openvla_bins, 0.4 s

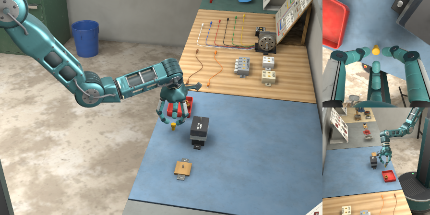R 43 42 1554, 0 84 54, -20 53 -83, 28, tips 0 -23 152, 19 11 151, -19 11 151. Camera 921, 0 -84 -54

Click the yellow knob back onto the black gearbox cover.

128 140 136 128 128 128 57 128 128 128 128 128 128 128 128 128
